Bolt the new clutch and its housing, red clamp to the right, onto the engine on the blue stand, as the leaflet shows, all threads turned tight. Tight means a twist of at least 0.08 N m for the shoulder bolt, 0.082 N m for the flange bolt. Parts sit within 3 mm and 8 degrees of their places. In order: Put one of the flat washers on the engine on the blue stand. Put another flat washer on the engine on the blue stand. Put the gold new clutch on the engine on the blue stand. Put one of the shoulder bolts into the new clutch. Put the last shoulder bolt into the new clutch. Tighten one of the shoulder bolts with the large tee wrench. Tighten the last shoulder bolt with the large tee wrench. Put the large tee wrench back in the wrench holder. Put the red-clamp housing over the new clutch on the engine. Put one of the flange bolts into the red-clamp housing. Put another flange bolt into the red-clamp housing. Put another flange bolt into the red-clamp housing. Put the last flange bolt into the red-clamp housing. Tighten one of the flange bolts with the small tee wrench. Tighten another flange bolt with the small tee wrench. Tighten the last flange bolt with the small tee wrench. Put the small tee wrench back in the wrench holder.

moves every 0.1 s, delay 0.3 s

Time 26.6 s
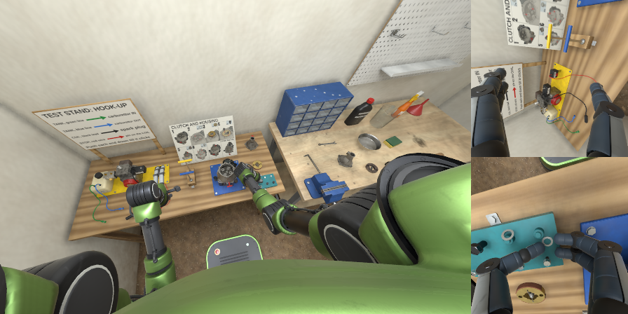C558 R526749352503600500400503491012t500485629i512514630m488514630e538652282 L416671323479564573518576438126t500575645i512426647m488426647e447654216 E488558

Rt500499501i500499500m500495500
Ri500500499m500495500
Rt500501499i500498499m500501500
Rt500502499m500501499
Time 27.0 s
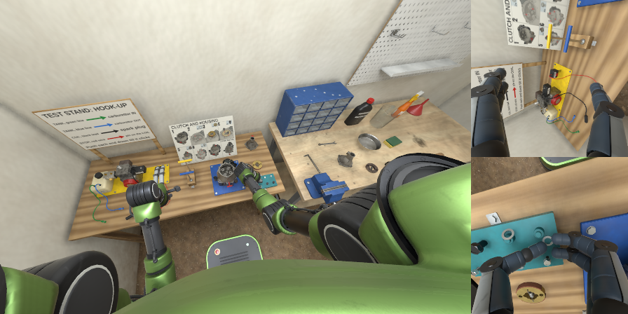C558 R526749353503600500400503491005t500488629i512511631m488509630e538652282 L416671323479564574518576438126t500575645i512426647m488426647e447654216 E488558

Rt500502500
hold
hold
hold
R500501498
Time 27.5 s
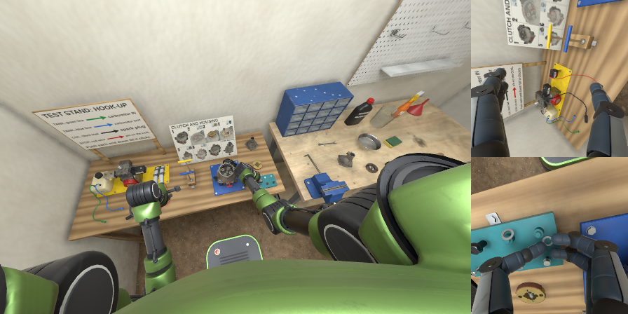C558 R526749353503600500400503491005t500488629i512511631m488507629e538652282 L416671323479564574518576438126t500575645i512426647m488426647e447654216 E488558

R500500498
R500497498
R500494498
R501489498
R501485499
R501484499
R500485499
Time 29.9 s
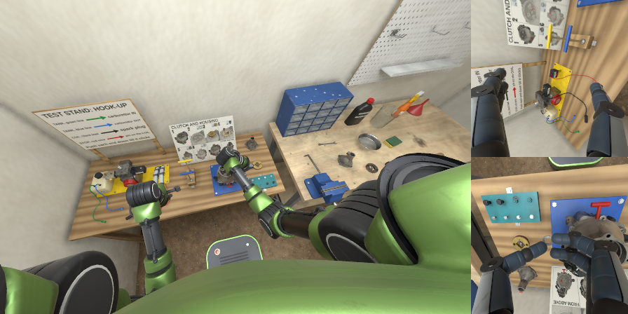C558 R507710358511599504404512473004t500488629i512511631m488507629e534652280 L416671323479564574518576438126t500575645i512426647m488426647e447654216 E488558

hold
hold
hold
hold
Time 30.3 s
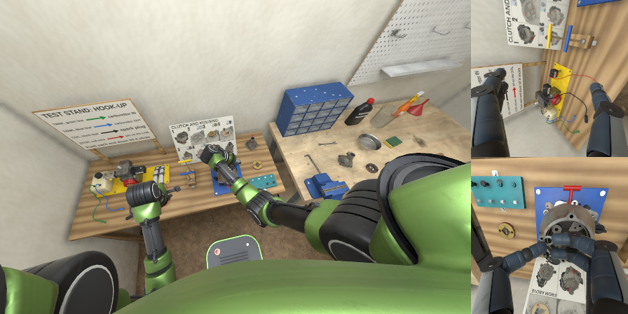C558 R491709361515599505407516466004t500488629i512511631m488507629e523647288 L416671323479565573518576438126t500575645i512426647m488426647e448654216 E488558

hold
hold
R500505499
R499510499501499500500
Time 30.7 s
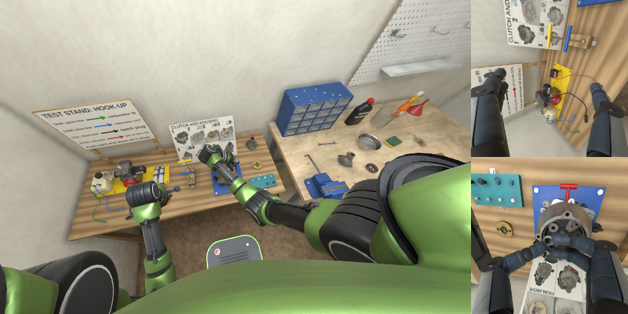C558 R490708362515599506407516466004t500488629i512511631m488507629e522647288 L416671323479564574518577438126t500575645i512426647m488426647e447654216 E488558

R499516499
R499519499501498499500
R499519499
R499516499501499500500
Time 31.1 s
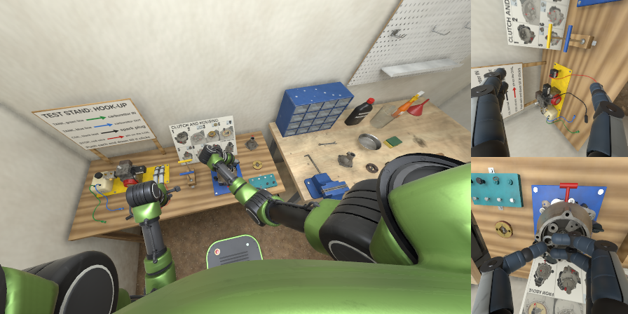C558 R490710362515599506407516466004t500488629i512511631m488507629e522646288 L416671323479564573518576438126t500575645i512426647m488426647e447654216 E488558

R500512499
R501509499
R501506499
hold
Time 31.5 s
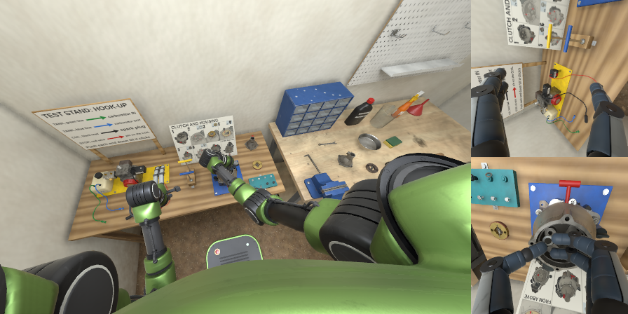C558 R489716362515599507408517464004t500488629i512511631m488507629e521646289 L416671323479564573518576438126t500575645i512426647m488426647e447654216 E488558

hold
hold
hold
Rt500501500i500499500
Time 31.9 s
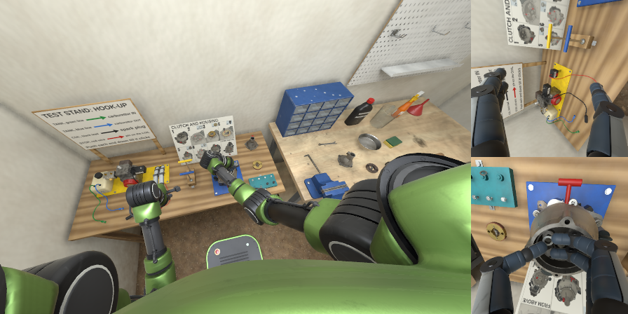C558 R489719362515599507408517464004t500488629i512511631m488507629e521646289 L416671323479564574518576438126t500575645i512426647m488426647e447654216 E488558

Rt500499500i500501500m500501500
Rt500497500i500502500m500503500
Rt500496500i500504500m500504500
Rt500497500i500503500m500505501
Rm500504501
Ri500500499m500503501
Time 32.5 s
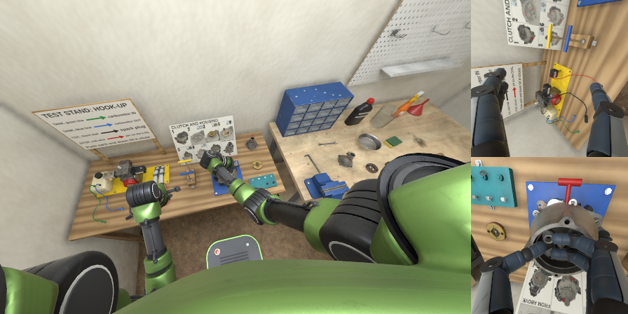C558 R489719362515599507408517464006t500487630i512512631m488508629e521646289 L416671323479564573518576438126t500575645i512426647m488426647e447654216 E488558

hold
hold
Rm500501500
hold
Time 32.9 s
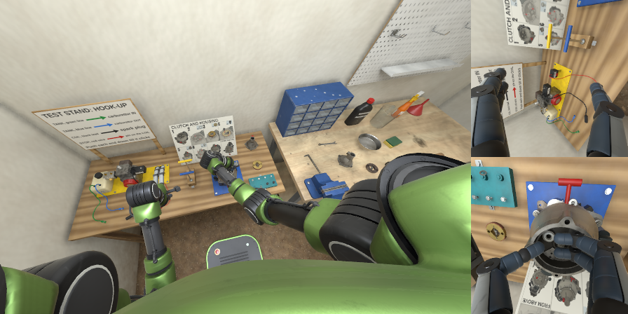C558 R489719362515599507408517464013t500484630i512514630m488514630e521646289 L416671323479564573518576438126t500575645i512426647m488426647e447654216 E488558

hold
R501495499
R501491499
R501482499
R501476499
R500475499
R501480499
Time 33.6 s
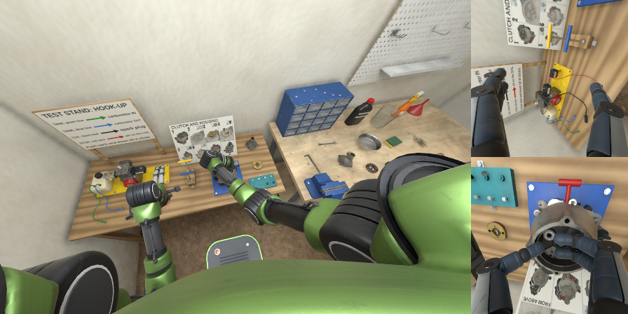C558 R489717362515599507408517464013t500484630i512514630m488514630e521646289 L416671323479564573518576438126t500575645i512426647m488426647e447654216 E488558

R501487499
hold
hold
hold
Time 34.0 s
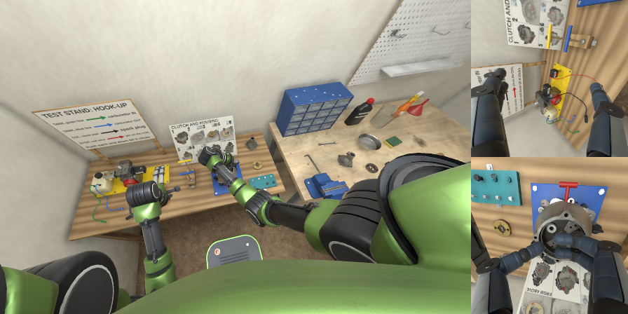C558 R489709362515599508408516464013t500484630i512514630m488514630e522647288 L416671323479564574518576438126t500575645i512426647m488426647e447654216 E488558

R504499498508505505500t500498500i500503500m500503500
R508500496516512511500
R515500493523525517500t500498500
R520500491524535522500
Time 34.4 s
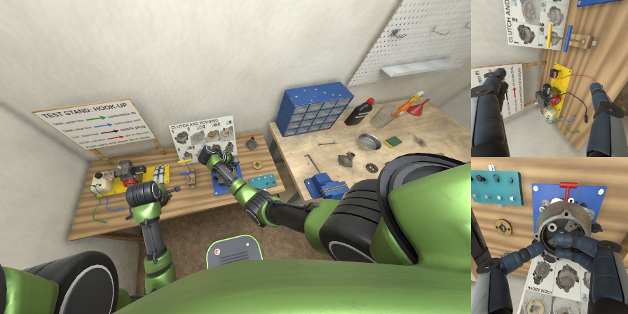C558 R489709362515599508408517464013t500484630i512514630m488514630e522647288 L416671323479564573518576438126t500575645i512426647m488426647e447654216 E488558

R524500490522543526500
R527501490518547528500
R526503491513549527500
R526505491507549526500
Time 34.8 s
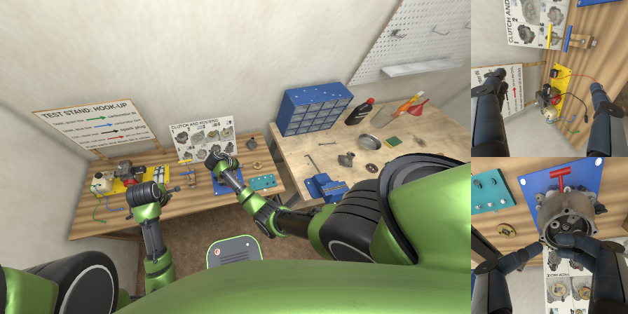C558 R493709360501595530400502496018t500482630i512517631m488517631e531652279 L416671323479564574518577438126t500575645i512426647m488426647e447654216 E488558

R524508492501548525500
R523511492498547525500
R522513493495546524500
R521514493493547523500
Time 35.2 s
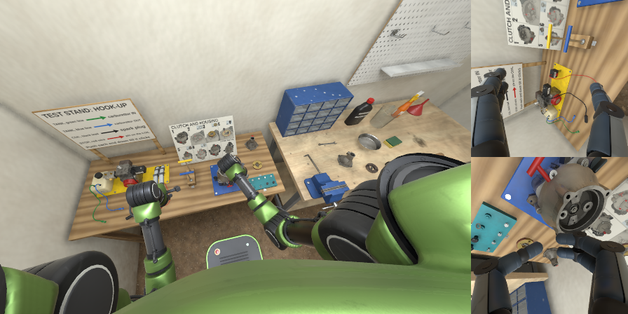C558 R503711358493588546422466553018t500482630i512517631m488517631e541655270 L416671323479564573518576438126t500575645i512426647m488426647e447654216 E488558

R521514493491547521500
R521515493490547520500
R521515494490548519500
R521515494490548518500
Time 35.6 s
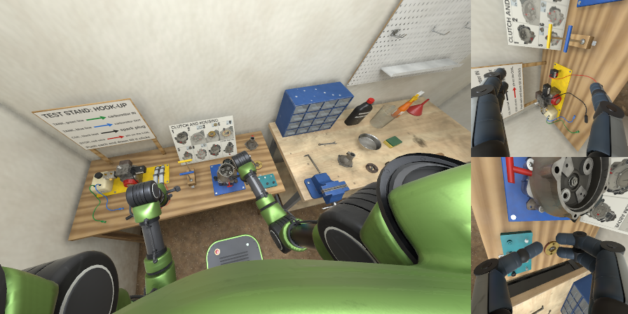C558 R509715356493589545466456583018t500482630i512517631m488517631e544655268 L416671323479564574518576438126t500575645i512426647m488426647e447654216 E488558

R520515493489549517500
R520515493490549516500
R520515493490550514500
R521516493490550513500
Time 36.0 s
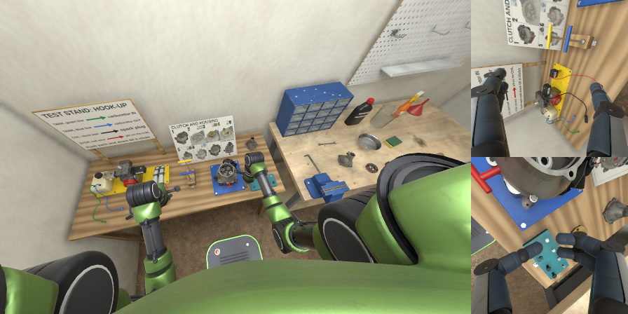C558 R516720354496593537526465590018t500482630i512517631m488517631e547655267 L416671323479564573518576438126t500575645i512426647m488426647e447654216 E488558

R521516493489551512500
R521516494489551510500
R520515494488552508500
R520515494488552506500
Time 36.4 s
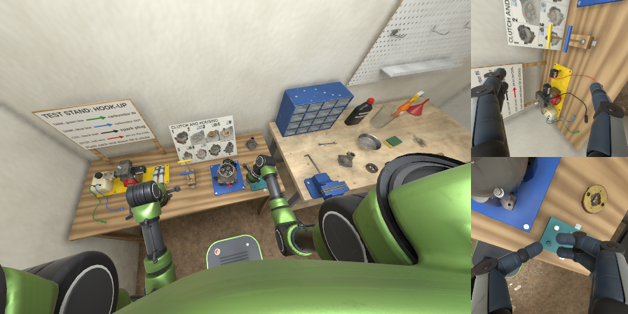C558 R523726352499597526577484562018t500482630i512517631m488517631e548656264 L416671323479564574518576438126t500575645i512426647m488426647e447654216 E488558

R520515494487552505500
R520516493488553504500
R521515494491553503500
R520515493495551502500
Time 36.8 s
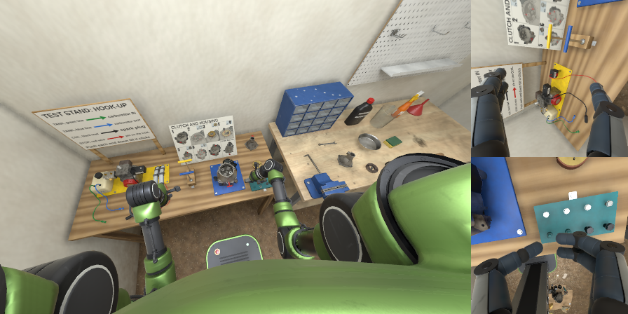C558 R530731350502599511600498508018t500482630i512517631m488517631e549656261 L416671323479564573518576438126t500575645i512426647m488426647e447654216 E488558

R517512494499544502500
R513509494500534501500
R508505496501520500500
hold
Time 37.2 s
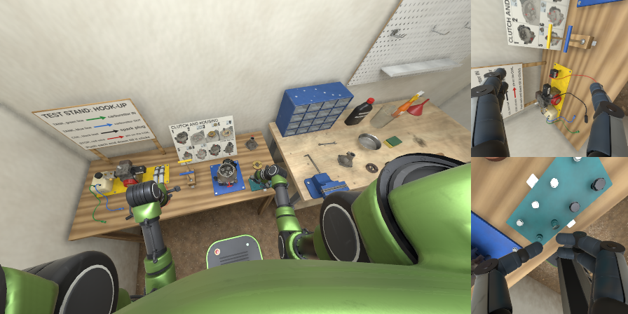C558 R537737347501600499586499449018t500482630i512517631m488517631e549656257 L416671323479564573518576438126t500575645i512426647m488426647e447654216 E488558

hold
hold
hold
R500499499500500500500
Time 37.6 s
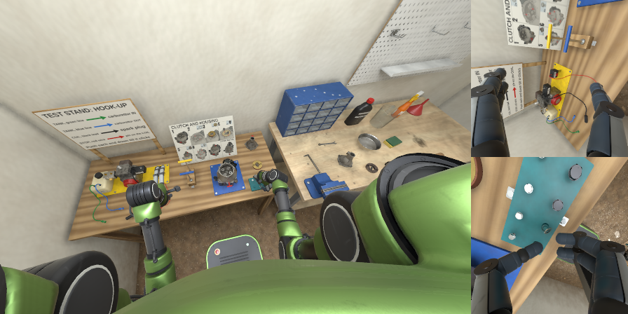C558 R539739347500600500571500430018t500482630i512517631m488517631e549656253 L416671323479564573518576438126t500575645i512426647m488426647e447654216 E488558

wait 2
R500501499
R500503499
R500506499
R500509499
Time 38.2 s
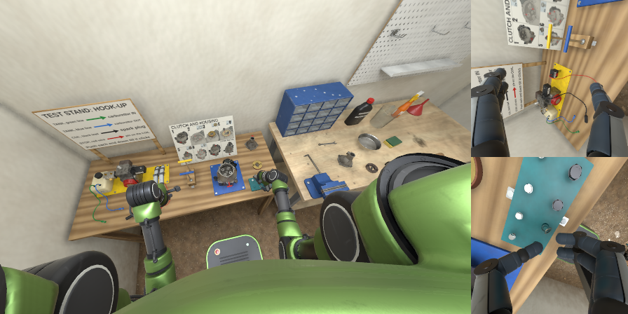C558 R539739347500600500571500430018t500482630i512517631m488517631e549656253 L416671323479564573518576438126t500575645i512426647m488426647e447654216 E488558

R500511499
R500513499
R500513499
R500513499
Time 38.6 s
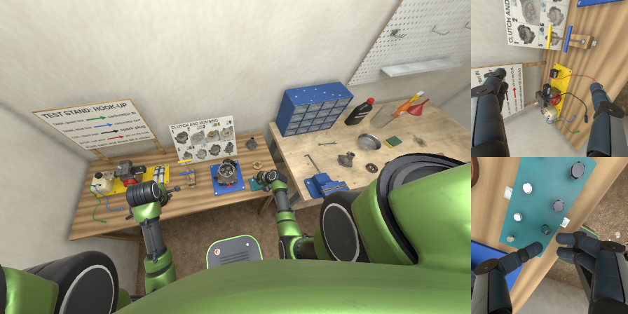C558 R539742347500600500571500430018t500482630i512517631m488517631e549656253 L416671323479564573518576438126t500575645i512426647m488426647e447654216 E488558

R500511499
R500508499
R500505498
hold
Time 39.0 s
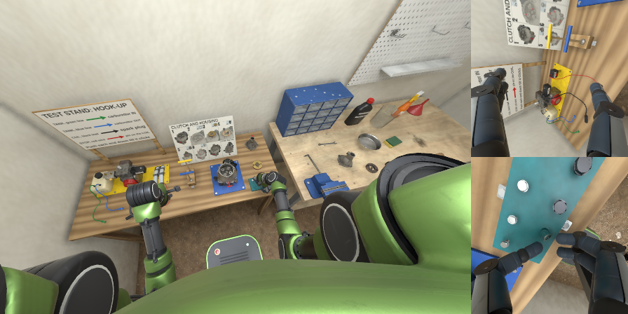C558 R539746347500600500571500430018t500482630i512517631m488517631e549656255 L416671323479564573518576438126t500575645i512426647m488426647e447654216 E488558

hold
hold
Rt500505500i500495500m500495500
hold
Rt500505500i500495500m500495500
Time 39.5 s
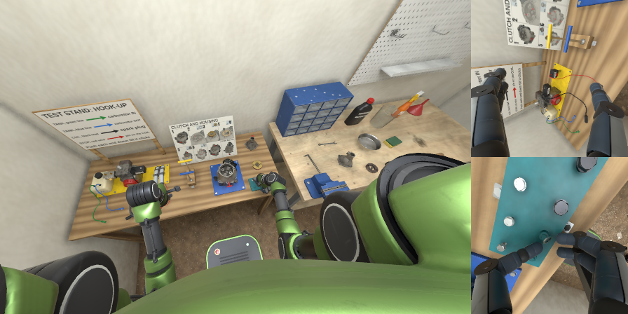C558 R539748346500600500571500430018t500482630i512517631m488517631e549656256 L416671323479564573518576438126t500575645i512426647m488426647e447654216 E488558

Rt500505500i500495500m500495500
Rt500505500i500495500m500495500
Rt500505500i500495500m500495500
Rt500499500i500501500m500495500
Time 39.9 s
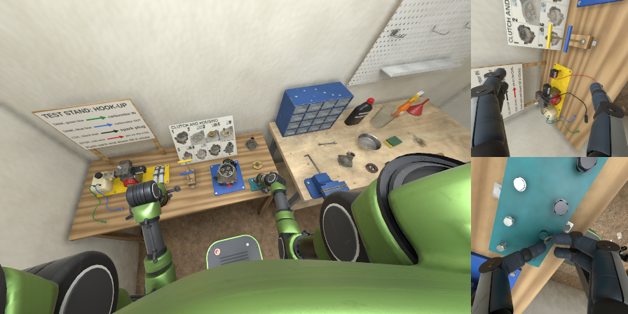C558 R539748346500600500571500430008t500487630i512512631m488512631e549656256 L416671323479564573518576438126t500575645i512426647m488426647e447654216 E488558

Rt500501500i500499500m500499500
Rt500503498i500498499m500499499
Rt500505498i500496499m500499499
hold
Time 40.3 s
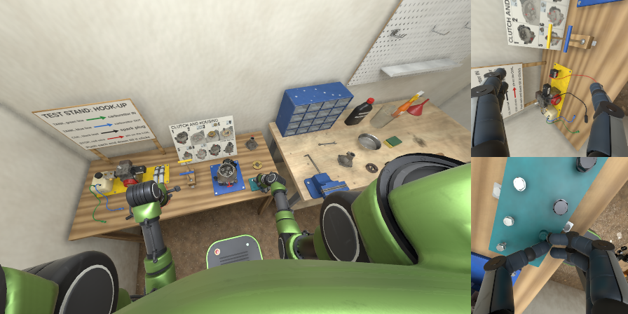C558 R539748346500600500571500430000t500491630i512509631m488507631e549656256 L416671323479564573518576438126t500575645i512426647m488426647e447654216 E488558

hold
Rt500502499m500498499
Ri500497498
hold
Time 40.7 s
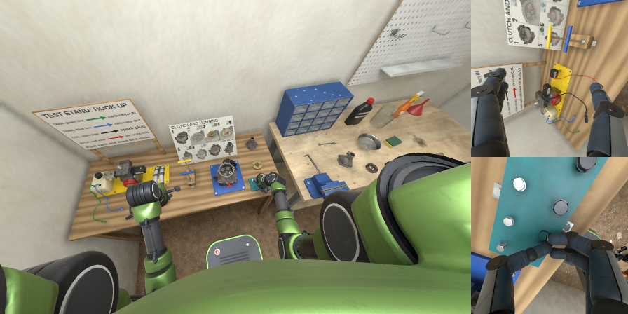C558 R539748346500600500571500430000t500494628i512507631m488506630e549656256 L416671323479564573518576438126t500575645i512426647m488426647e447654216 E488558

Rt500501500
Ri500497499
hold
hold
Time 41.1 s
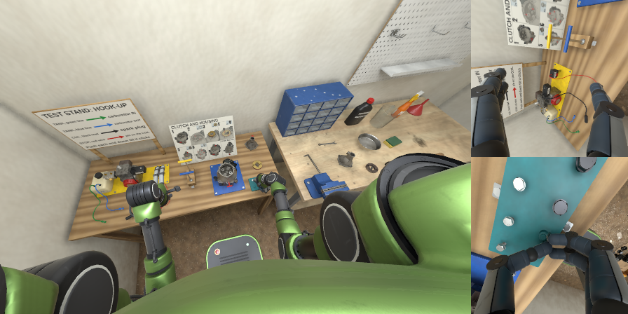C558 R539748346500600500571500430000t500495628i512507630m488505630e549656256 L416671323479564573518576438126t500575645i512426647m488426647e447654216 E488558

R500499499
R500497499t500502499
R500495498
R500493498t500501500m500499500
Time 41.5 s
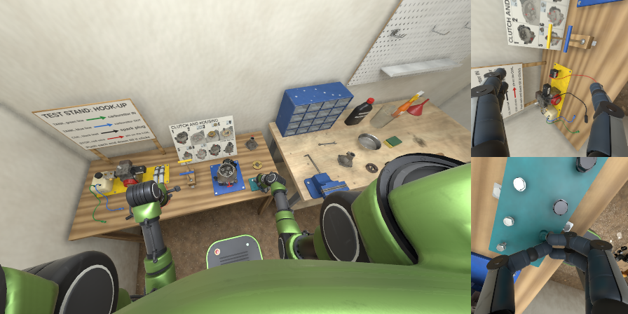C558 R539748346500600500571500430000t500495628i512506630m488505630e549656256 L416671323479564573518576438126t500575645i512426647m488426647e447654216 E488558

R500491498
R500490498
R500491499
R500493499t500501499m500498499
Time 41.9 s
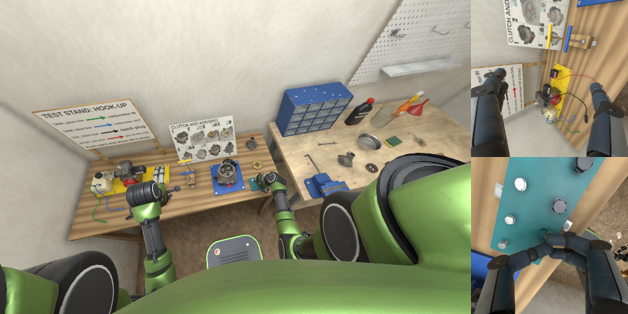C558 R539746346500600500571500430000t500496628i512505630m488505630e549656254 L416671323479564573518576438126t500575645i512426647m488426647e447654216 E488558

hold
R500497499
hold
Ri500499500
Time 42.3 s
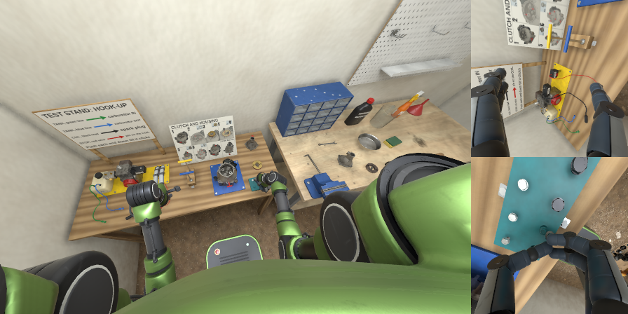C558 R539743346500600500571500430000t500496628i512505630m488505630e549656253 L416671323479564573518576438126t500575645i512426647m488426647e447654216 E488558

hold
hold
R499500500
R496499501
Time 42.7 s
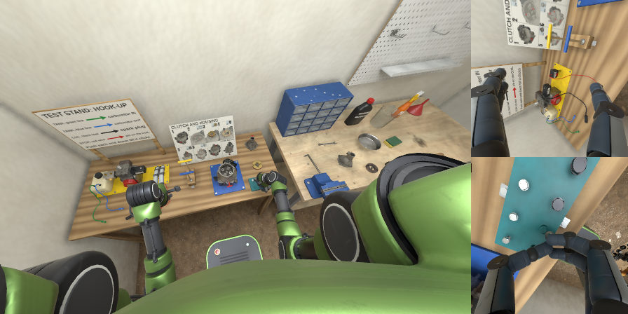C558 R539743346500600500571500430000t500496628i512504630m488505630e549656253 L416671323479564573518576438126t500575645i512426647m488426647e447654216 E488558

R492499502
R488498503
R485498504
R483498505
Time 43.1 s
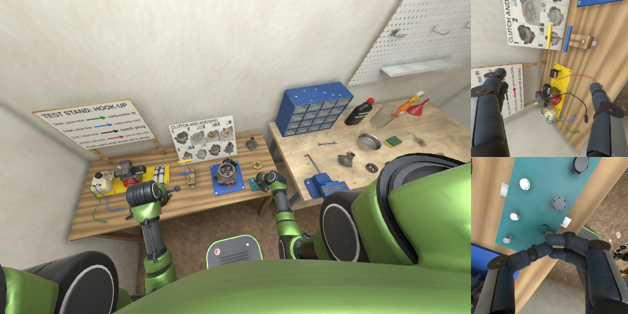C558 R538743346500600500571500430000t500496628i512504630m488505630e549656253 L416671323479564573518576438126t500575645i512426647m488426647e447654216 E488558

R481499506
R481500506
R481500506
R482500505
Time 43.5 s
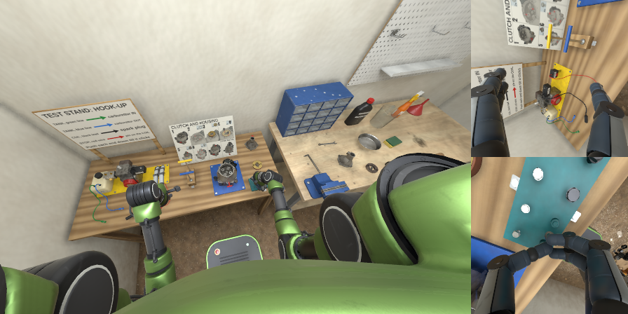C558 R533743348500600500571500430000t500496628i512504630m488505630e549656255 L416671323479564573518576438126t500575645i512426647m488426647e447654216 E488558

R486502504
R490504502
R495507500
R497508499
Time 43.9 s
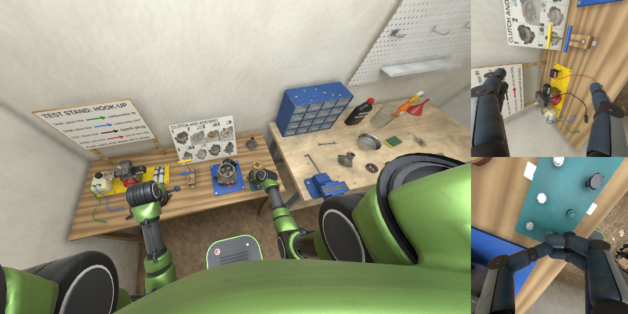C558 R526743350500600500571500430000t500496628i512504630m488505630e549656258 L416671323479564573518576438126t500575645i512426647m488426647e447654216 E488558

R499508500
R500506500
hold
hold
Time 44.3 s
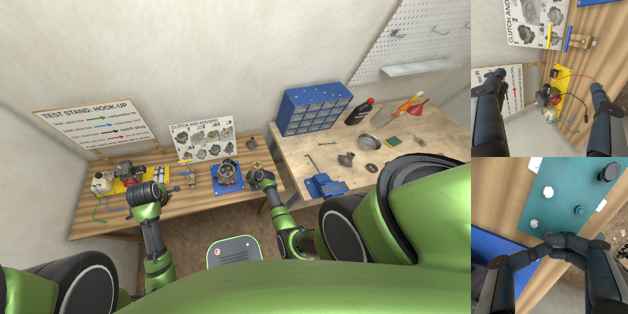C558 R525745351500600500571500430000t500496628i512504630m488505630e549656259 L416671323479564573518576438126t500575645i512426647m488426647e447654216 E488558

hold
hold
Rt500498500i500502500m500501500
R500500499t500493501i500507500m500506500
Rt500490502i500510501m500509501
